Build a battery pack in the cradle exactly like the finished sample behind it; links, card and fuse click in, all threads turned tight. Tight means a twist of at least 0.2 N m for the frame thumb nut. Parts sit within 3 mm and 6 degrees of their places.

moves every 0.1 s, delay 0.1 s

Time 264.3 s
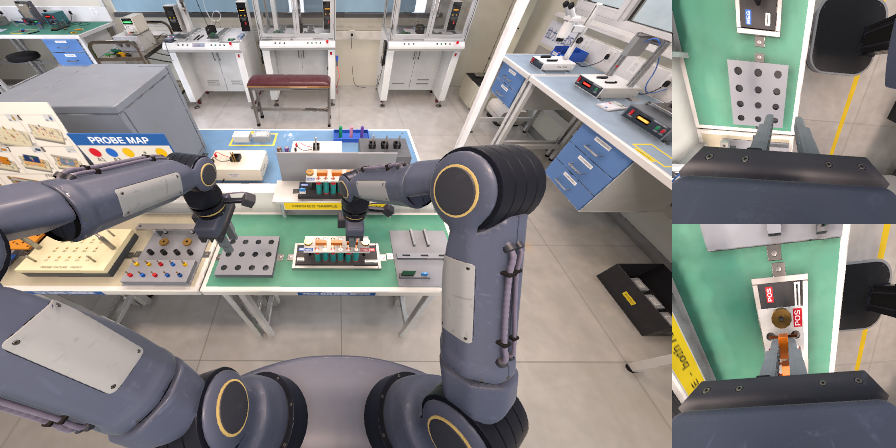C551 R509654358500600500500500400012e540549303 L428632341500600500500500400030e415540271 E500550

hold
R501501499
R501502499
R501505499
R501508499
R501509499
R501510499500500500500e494504503
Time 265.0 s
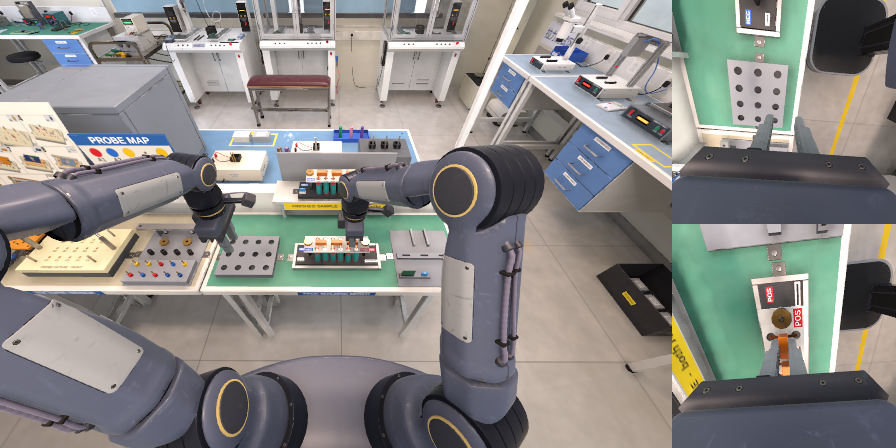C551 R509655359500600500500500400012e540549304 L428632341500600500500500400030e415540271 E500550

R501510499
hold
hold
R501507499
R501503499
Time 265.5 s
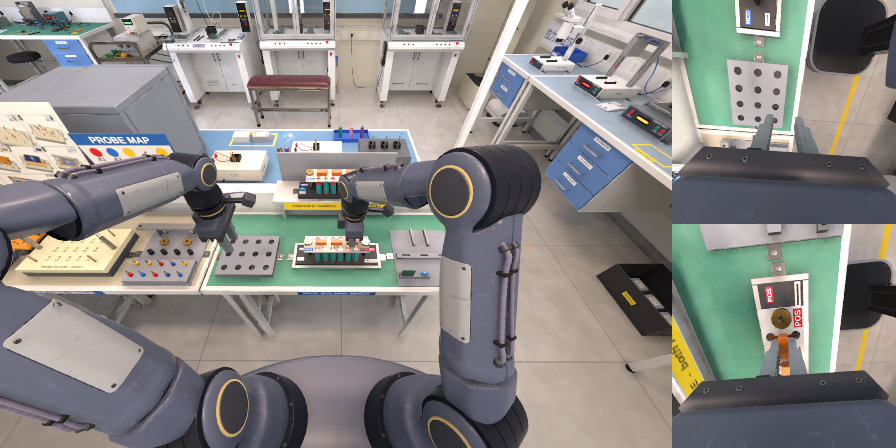C551 R509655359500600500500500400012e539549304 L428632341500600500500500400030e415540272 E500550

R501500499
R501497499
hold
hold
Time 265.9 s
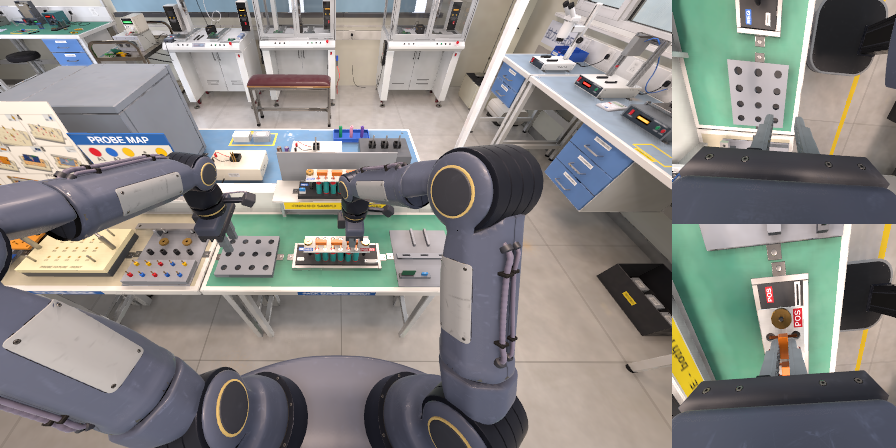C551 R509654358500600500500500400012e539549303 L428632341500600500500500400030e415540271 E500550

R501499498
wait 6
R501499499
R501499499500500500510
R501499499500500500509
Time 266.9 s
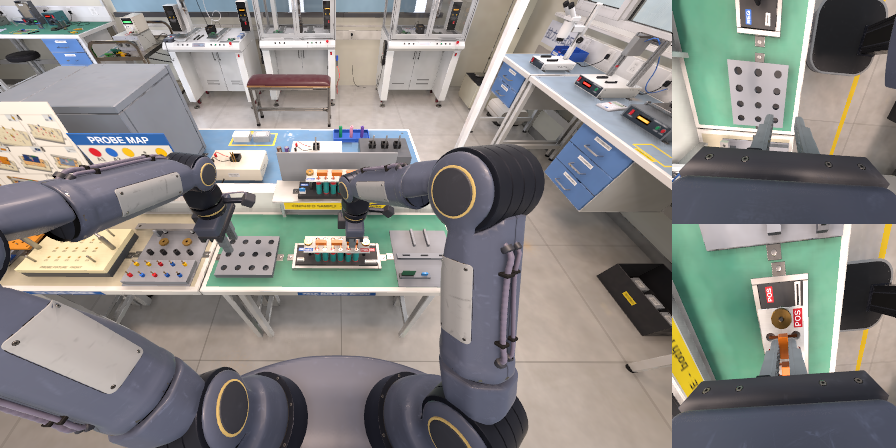C551 R509654358500600500500500400012e539549303 L428632340500600500500500400030e415540270 E500550

hold
hold
hold
hold
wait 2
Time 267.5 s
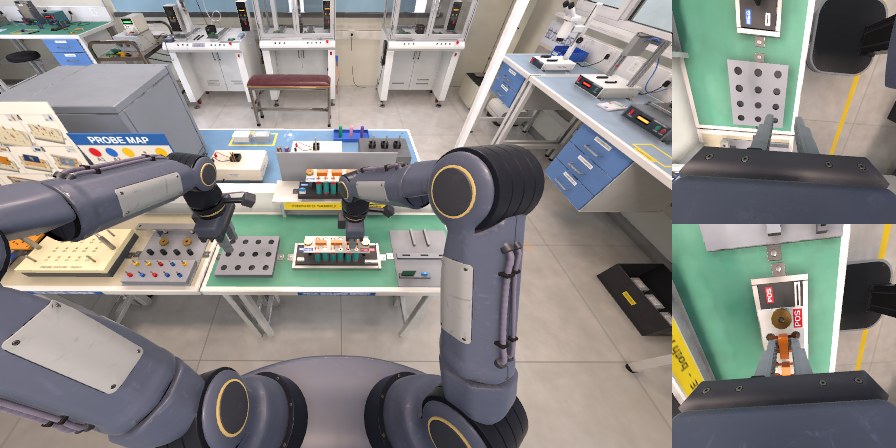C551 R509654358500600500500500400021e539549303 L428632341500600500500500400030e415540271 E500550

R500492499
R501485499
R502478499500503500500
R505478497500508500500
R510484495500519500500
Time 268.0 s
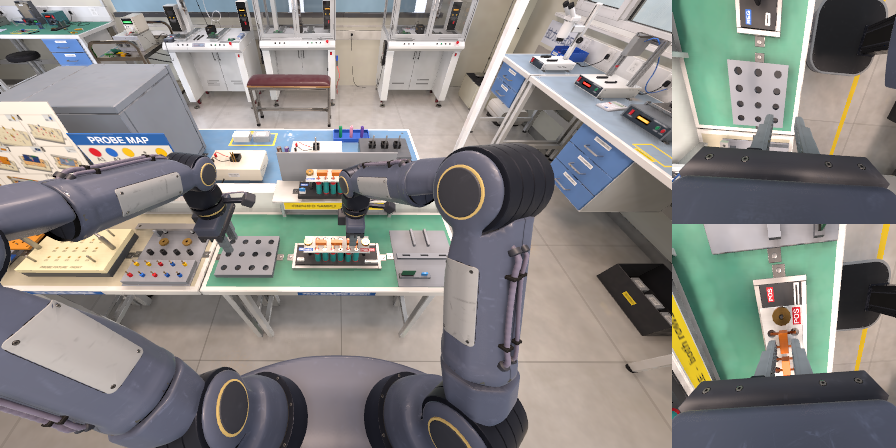C551 R509649358500600500499500400021e540547301 L428632341500600500500500400030e415540271 E500550

R514494493500528500500
R517499492500534500500
R518501492500535500500
R518501491500534501500
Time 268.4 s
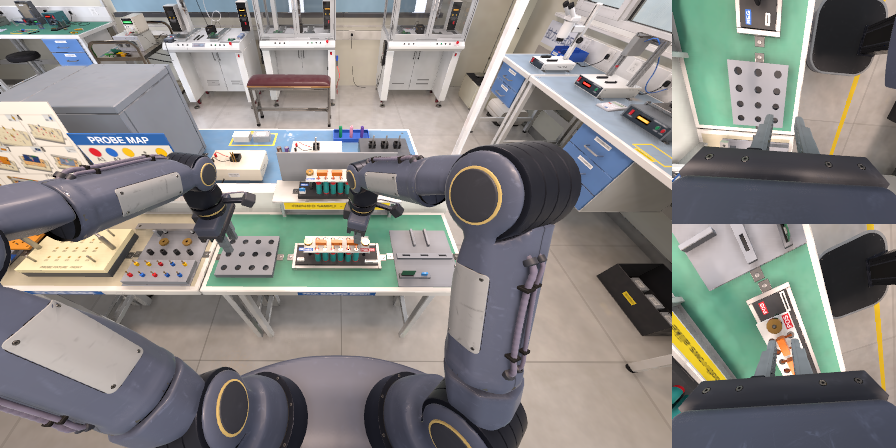C551 R515646356500600500459500409021e542543295 L428632341500600500500500400030e415540271 E500550

R518502491500535500500
R518502492500535500500
R517502492500536500500
R518502492500536500500e495497493
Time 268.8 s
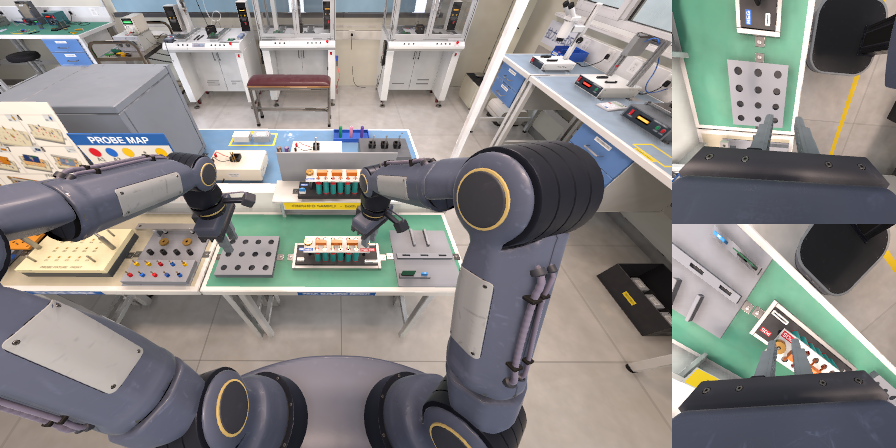C551 R522647353500600500420500439021e542541292 L428632341500600500500500400030e415540271 E500550

R518503491500535500500e494497493
R517504492500535500500e495498495
R517504492500535500500e496498496
R517505492500535500500e495499497
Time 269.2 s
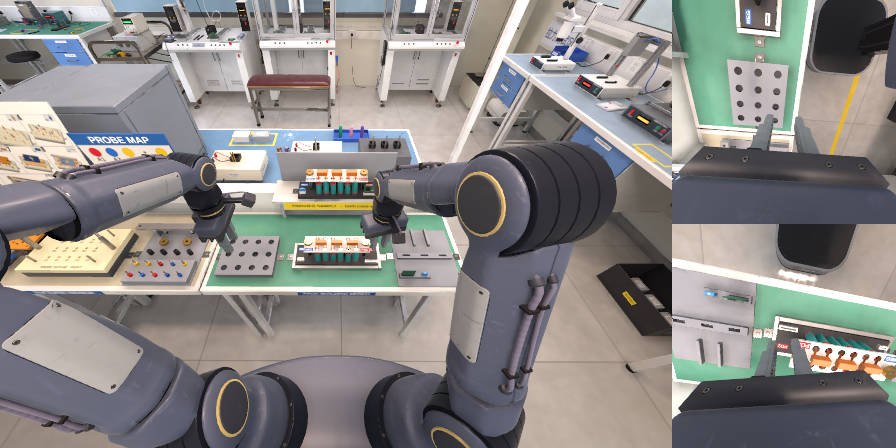C551 R528648350500600500402500480021e540540290 L428632341500600500500500400030e415540271 E500550

R517505492500535500500e494499497
R517506492500534500500e494500498
R517506492500535500500e493500499
R516507492500535500500e493501500
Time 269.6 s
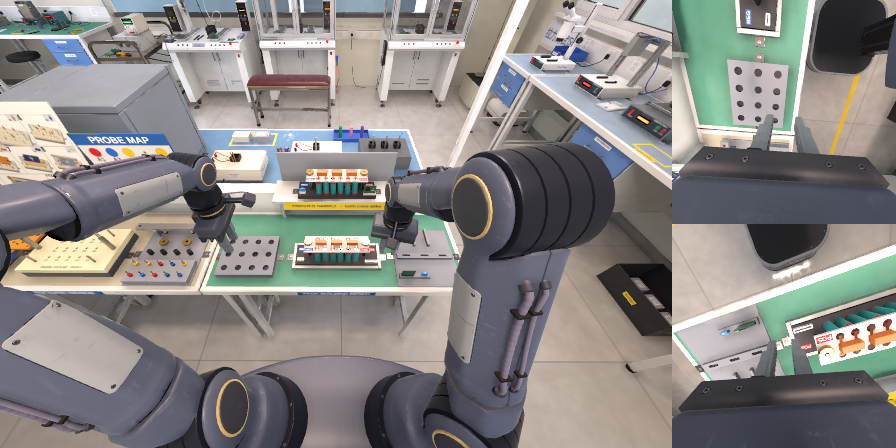C551 R536651347500600500406500535021e537540288 L428632341500600500500500400030e415540271 E500550

R516508492500535500500e492502501
R516508492500535500500e491503502
R516508492500536500500
R516508493500535500500
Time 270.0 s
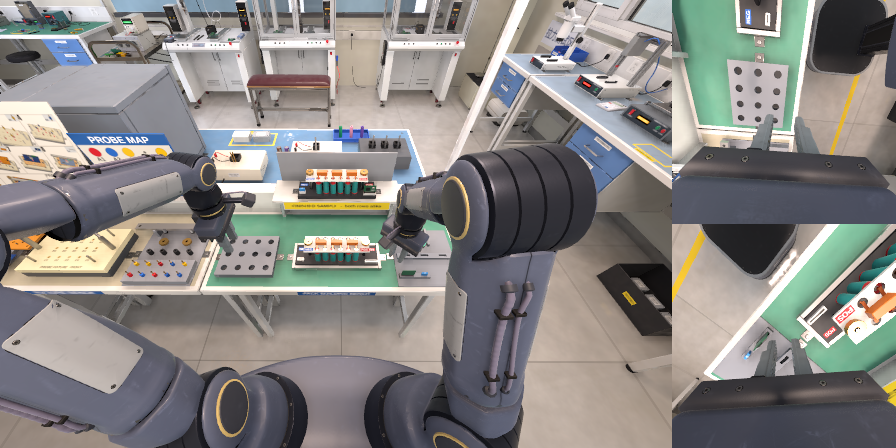C551 R542654344500600500434500575021e534541288 L428632341500600500500500400030e415540271 E500550

R516509493500535500500
R516509492500535500500
R515510493501534500500
R512512494501525500500
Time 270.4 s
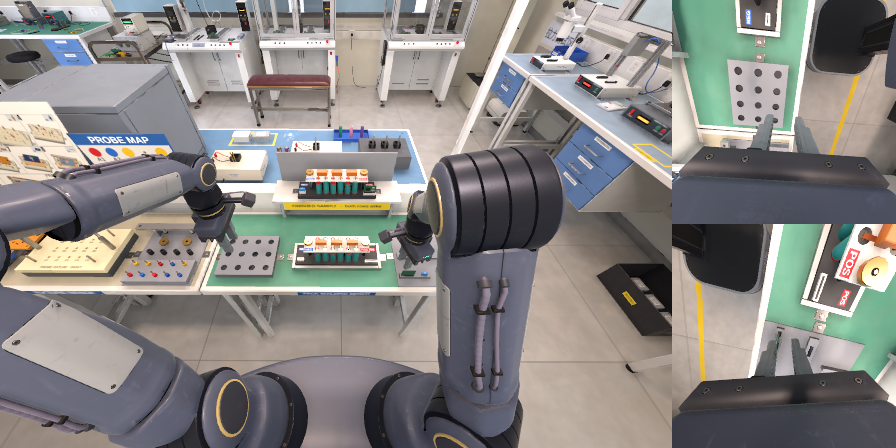C551 R548658342500600500478500598021e531542291 L428632341500600500500500400030e414540271 E500550

R508513496500517500500
R504509498500508500500
hold
hold
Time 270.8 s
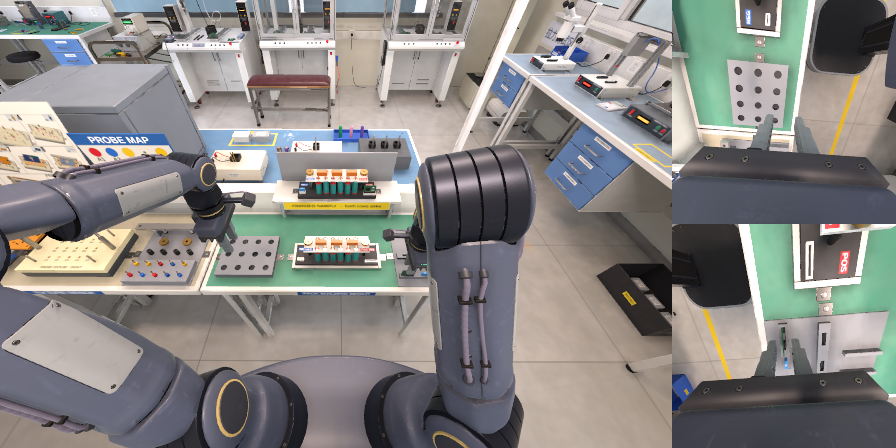C551 R551662341500600500500500600021e530544293 L428632341500600500500500400030e414540271 E500550

hold
hold
R501503499
R501507499
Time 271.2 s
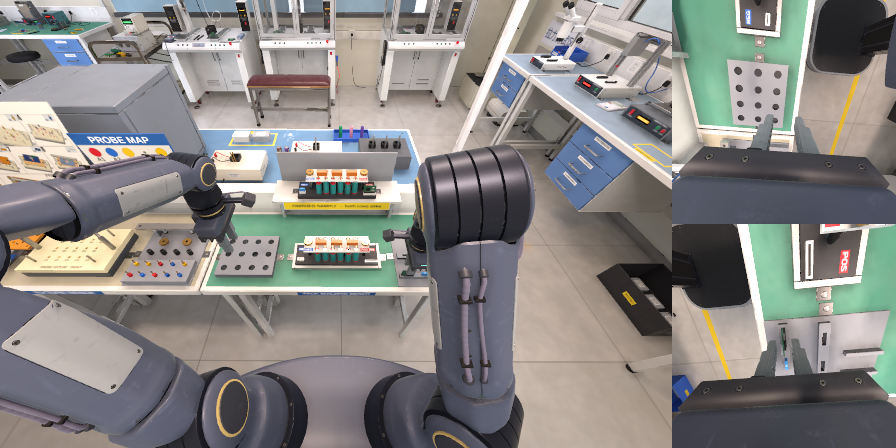C551 R551663341500600501500499600021e530544294 L428632341500600500500500400030e415540271 E500550

R500512499
R500514499
R500513498
R500509498
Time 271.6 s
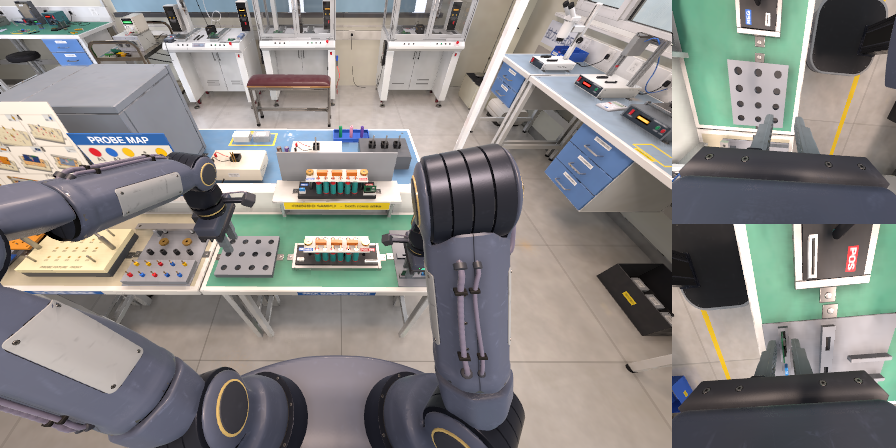C551 R551667340500600500500500600021e530546297 L428632341500600500500500400030e415540271 E500550

R500504499500500500500
hold
hold
R501500499500500500479
hold
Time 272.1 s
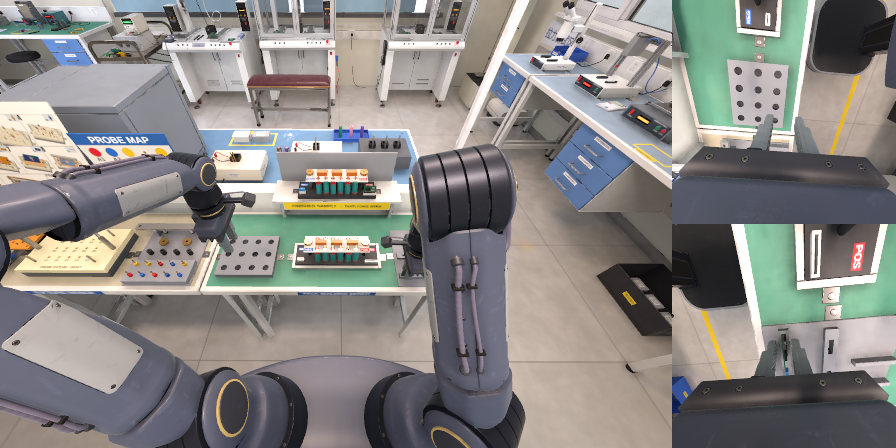C551 R551669340500600500500500600021e530547298 L428632341500600500500500400030e415540271 E500550

hold
hold
hold
hold
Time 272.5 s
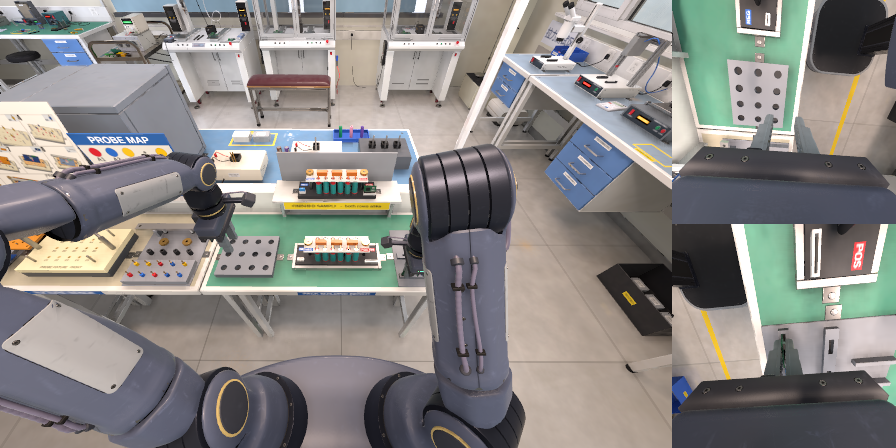C551 R551669340500600500500500600004e530547299 L428632341500600500500500400030e415540271 E500550

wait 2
R500492499
R500485500500499500500
R498481501500491500500
R497484502500482500500
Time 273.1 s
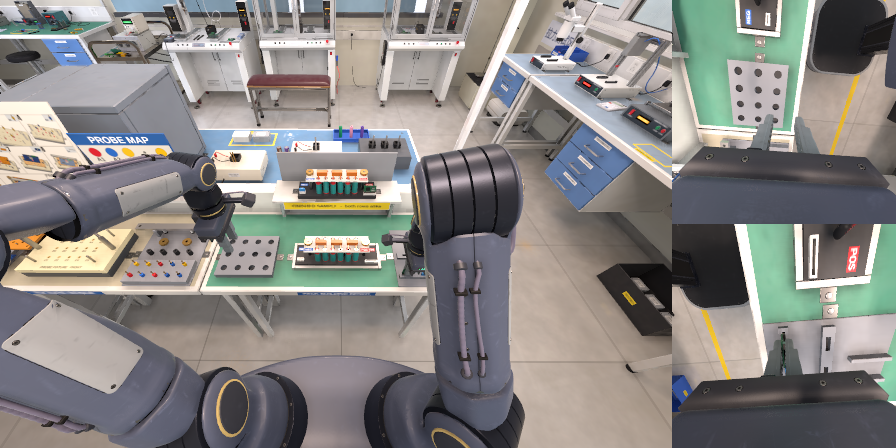C551 R551665341500600500496500600004e530545295 L428632341500600500500500400030e415540271 E500550

R496490502500473500500
R495496502500467500500
R494499503500464500500
R494500504500464500500
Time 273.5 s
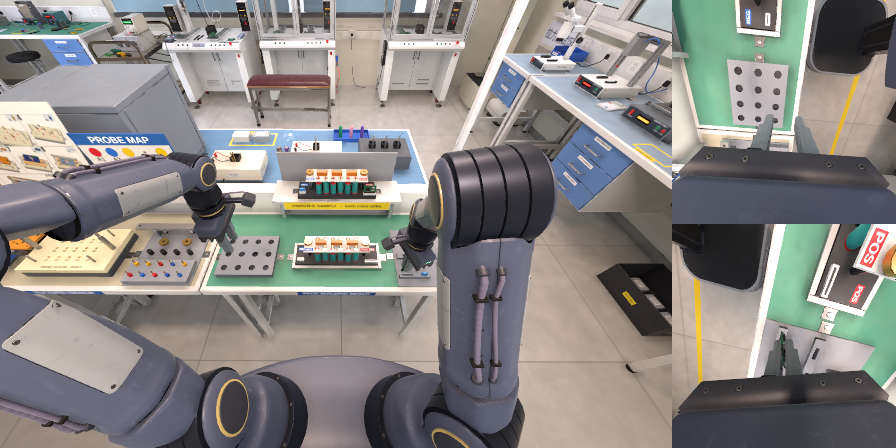C551 R548662342500600500454500589004e535543294 L428632341500600500500500400030e414540271 E500550

R494500504500464500500e509500503
R494500503500464500500
R494499503500464500500
R494499503500465500500
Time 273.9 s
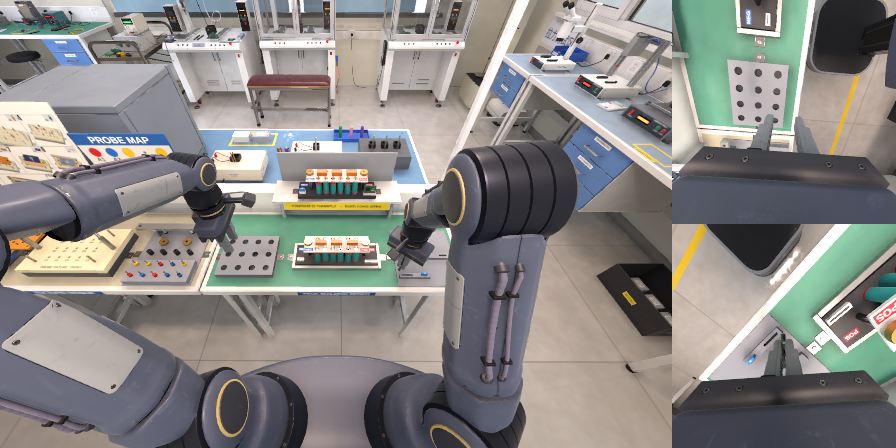C551 R546662344500600500416500554004e539543294 L428632341500600500500500400030e415540271 E500550

R494500504500465500500
R494500504500464500500
R494500503500464500500
R494499503500464501500
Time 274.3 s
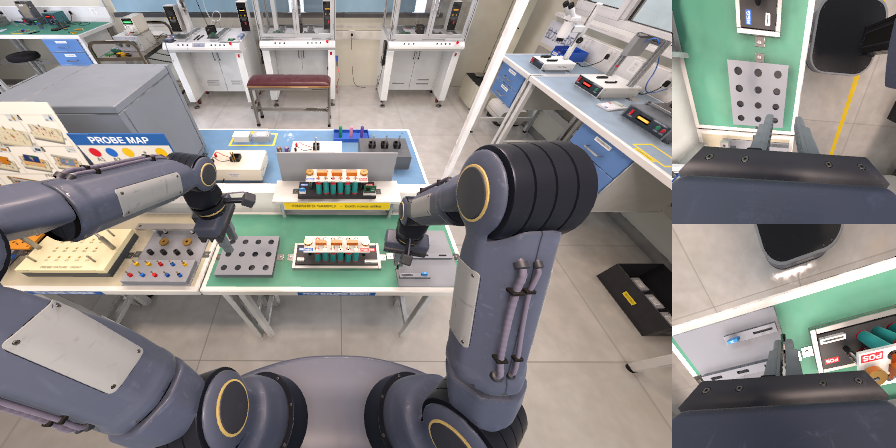C551 R543663345500600500401500513004e543543295 L428632341500600500500500400030e414540271 E500550

R494500503500465501500
R494500504500465500500
R493500503501464500500
R493500503501463500500
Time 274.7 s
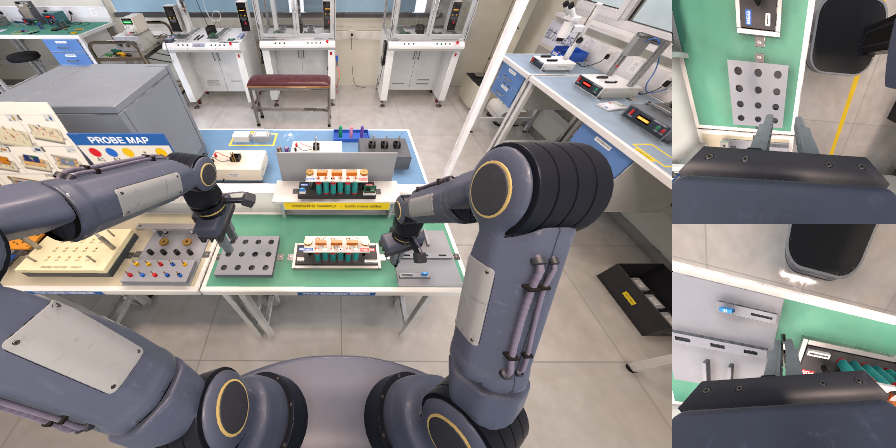C551 R540663347500600500410500457004e549544297 L428632341500600500500500400030e414540271 E500550

R494500503500464500500
R494500504500465500500
R494499504500464500500e505504505
R494499503500464500500
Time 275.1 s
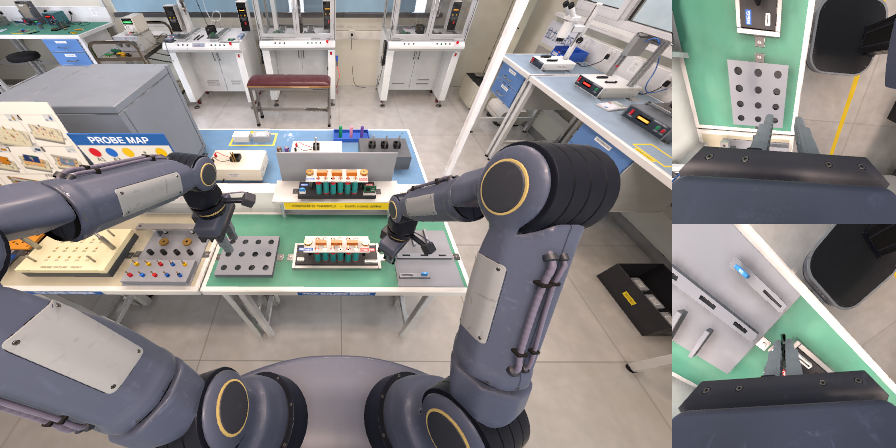C551 R538663349500600500437500422004e552545298 L428632341500600500500500400030e414540271 E500550

R494500503500464500500
R494500503501465500500
R495500503500470500500
R496499502500476500500
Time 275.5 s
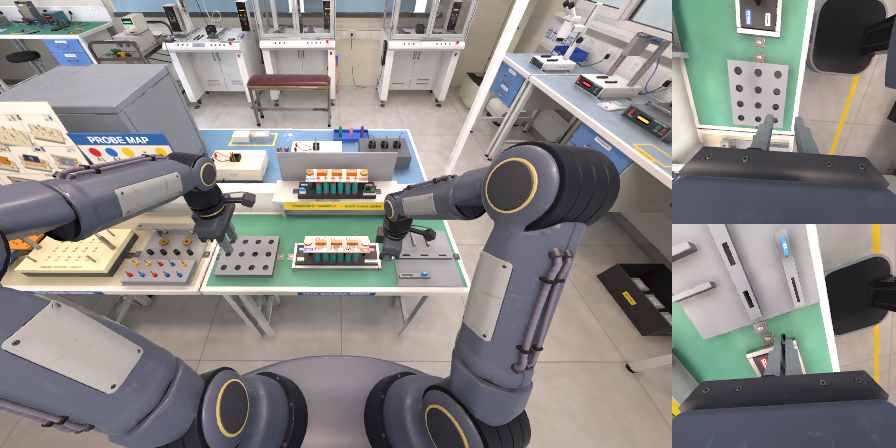C551 R535663351500600500488500401004e555547301 L428632341500600500500500400030e414540271 E500550

R498500501500487500500
hold
hold
hold
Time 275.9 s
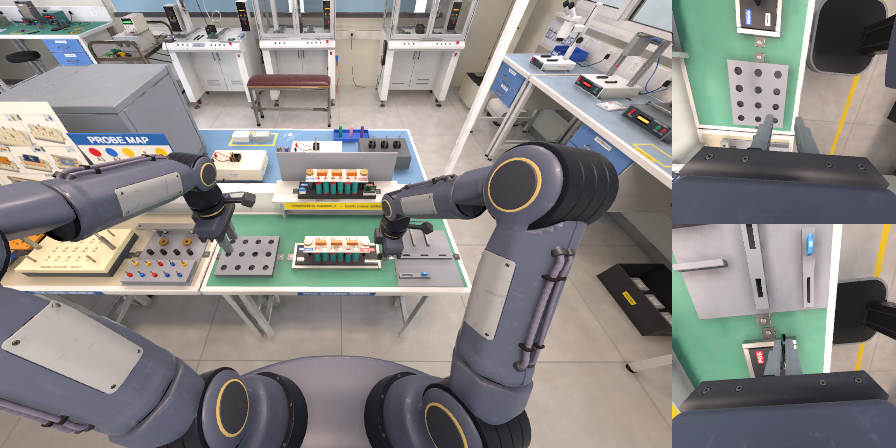C551 R534663351500600500499500400004e556548301 L428632341500600500500500400030e414540271 E500550

hold
R495499499
R489499498
R483499498500499500500
R481499499
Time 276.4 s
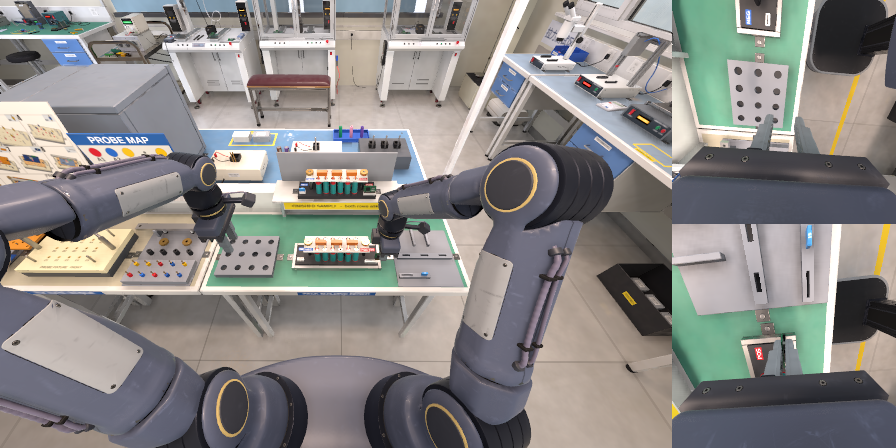C551 R532663351500600500499500400004e555548301 L428632341500600500500500400030e414540271 E500550

R484500499
R489501499500500501500
R495503499
R498506499
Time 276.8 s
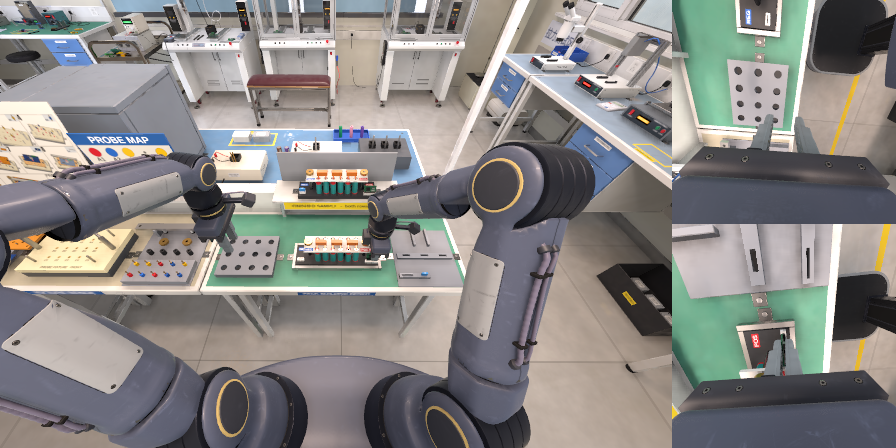C551 R526663351500600500500500400004e551548302 L428632341500600500500500400030e415540271 E500550

R500506499
R501505499
hold
hold
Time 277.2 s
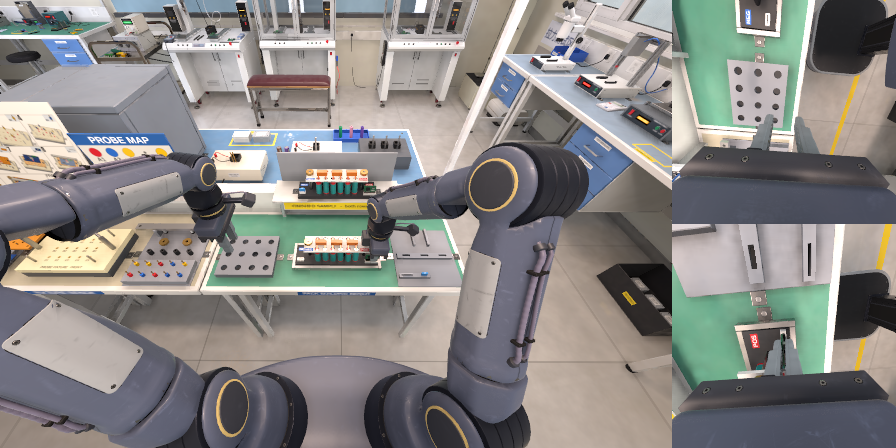C551 R525665351499600500500500400004e551549304 L428632341500600500500500400030e414540271 E500550

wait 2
R500505499
R500507499
R500508499
R500509499
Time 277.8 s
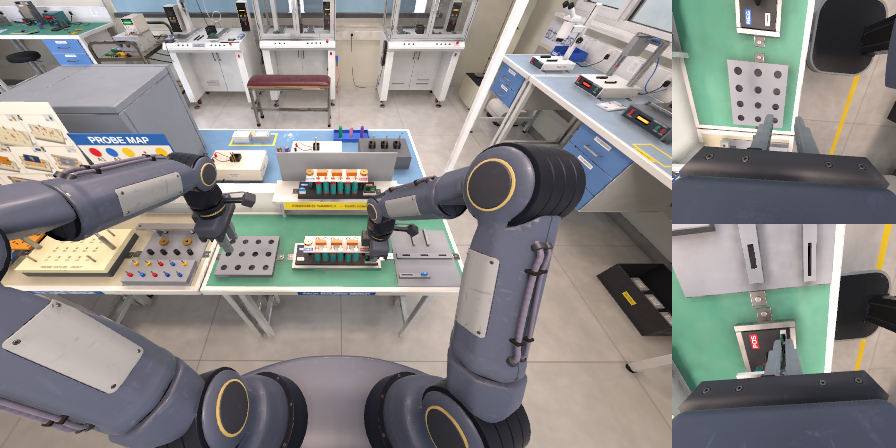C551 R525665351499600500500500400004e551549304 L428632341500600500500500400030e414540271 E500550

hold
hold
hold
R501504499
R501502499
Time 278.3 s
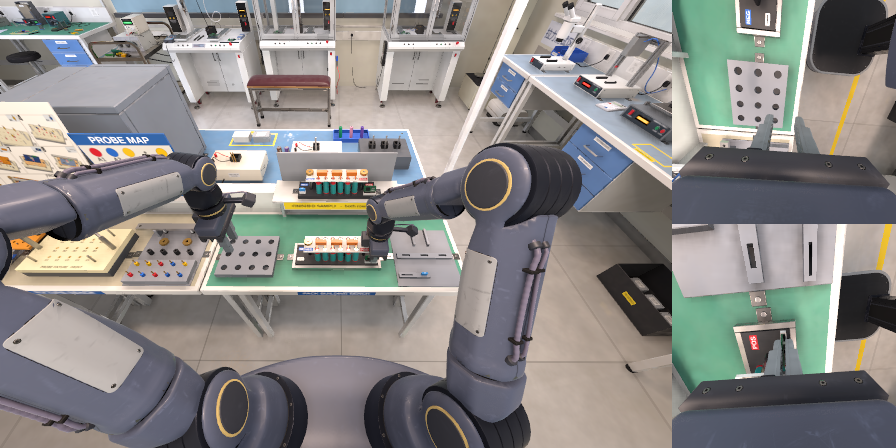C551 R525666351500600500500500400004e551550305 L428632341500600500500500400030e414540271 E500550

R501499499
R500497499
R500496499
hold
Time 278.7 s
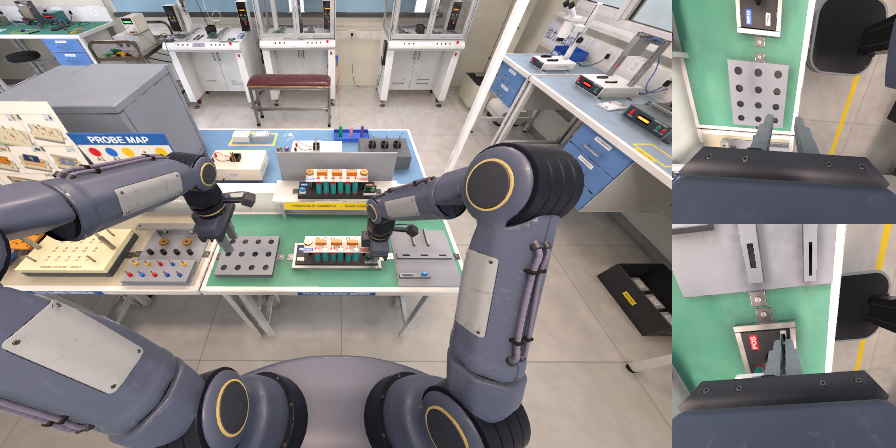C551 R525666351500600500500500400004e551549304 L428632341500600500500500400030e414540271 E500550

hold
hold
R501499499
R501500499
hold
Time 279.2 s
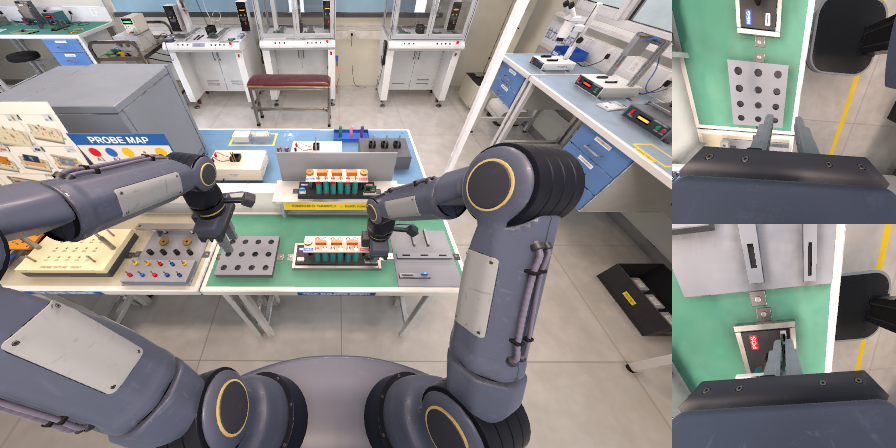C551 R525666351499600500500500400004e551549304 L428632340500600500500500400030e415540270 E500550

R500499499
hold
hold
R500499499500500500510
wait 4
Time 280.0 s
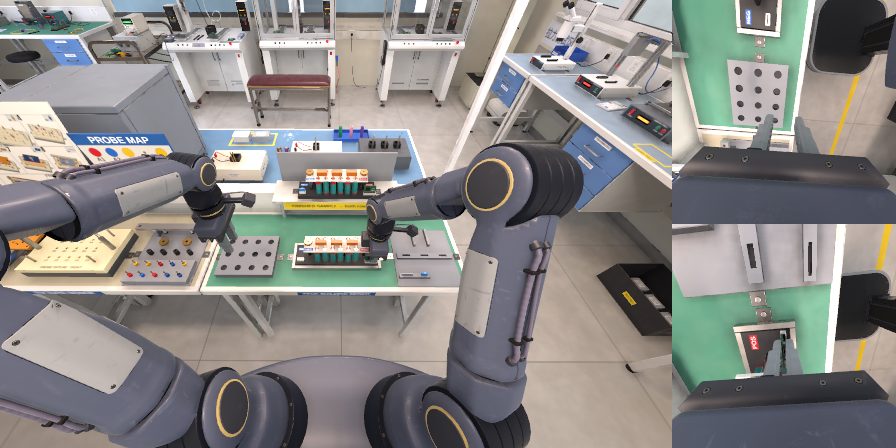C551 R525666351500600500500500400014e551549304 L428632341500600500500500400030e415540271 E500550

R501500499
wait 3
R500487499
R501473499500500500506
R501459499
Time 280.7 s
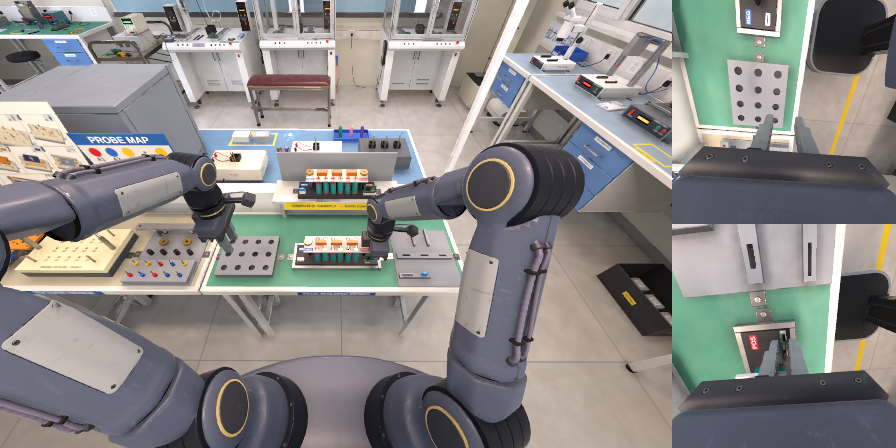C551 R526665351500600500500500400014e551549303 L428632341500600500500500400030e415540270 E500550

R504455498
R515467495
R529486491
R541505488
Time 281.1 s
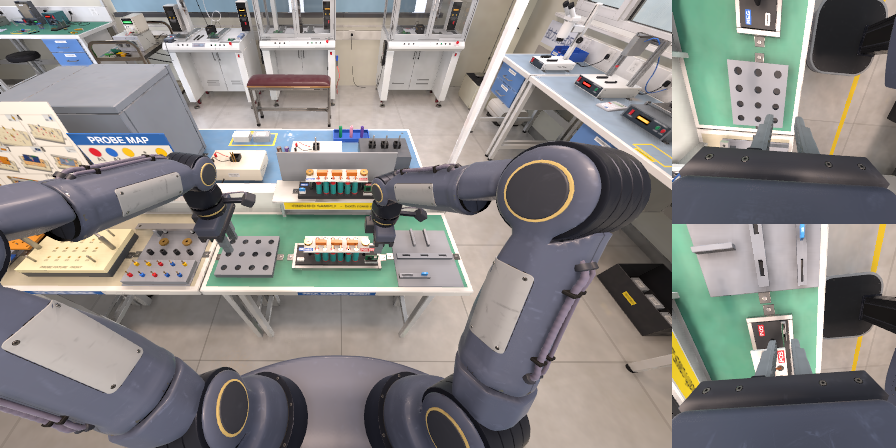C551 R528649351499600500500500400020e556543294 L428632341500600500500500400030e415540271 E500550

R548514487
R549518486
R550519485e516501495
R548520486500499500500
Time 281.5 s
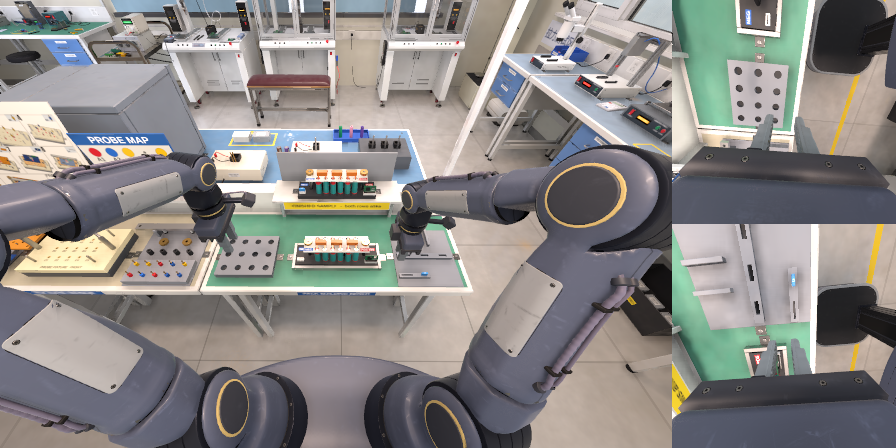C551 R546653346499600500500500400020e564542290 L428632341500600500500500400030e414540271 E500550

R544521487
R532523490
R518523494
R508515496500500499500
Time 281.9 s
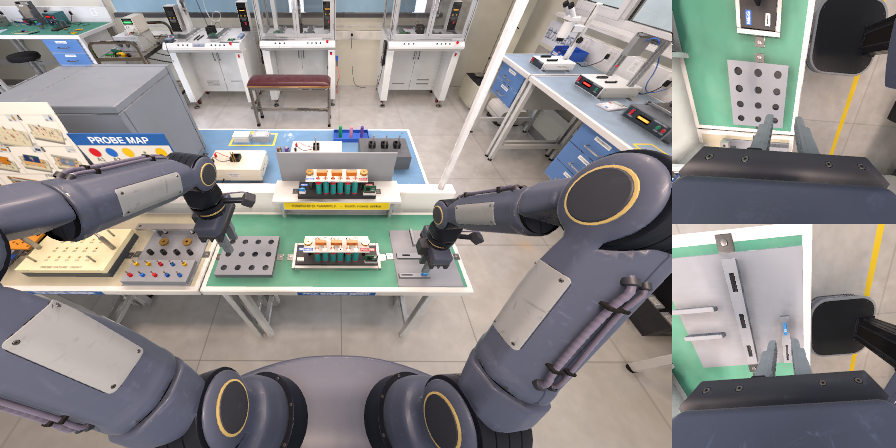C551 R564663341499600500501500400020e571545292 L428632341500600500500500400030e414540271 E500550

R502505498
hold
hold
hold
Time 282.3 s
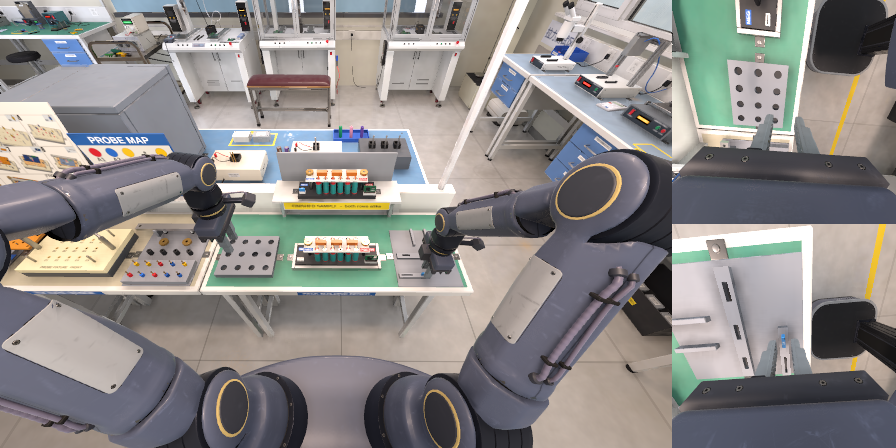C551 R565666340500600500501500400020e571545293 L428632341500600500500500400030e414540271 E500550

hold
hold
hold
R500500500
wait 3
R500504499
R500508499
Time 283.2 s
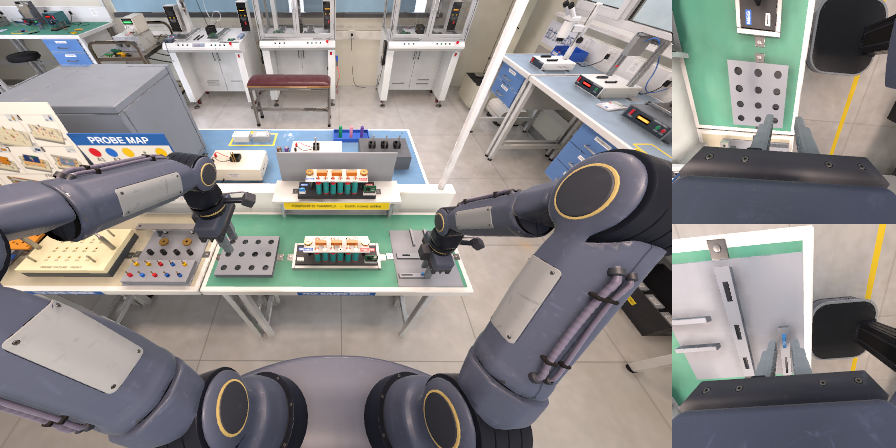C551 R565666341500600500501500400020e570546293 L428632341500600500500500400030e414540271 E500550

R500511499
R500511499501501500500
R500507499
hold
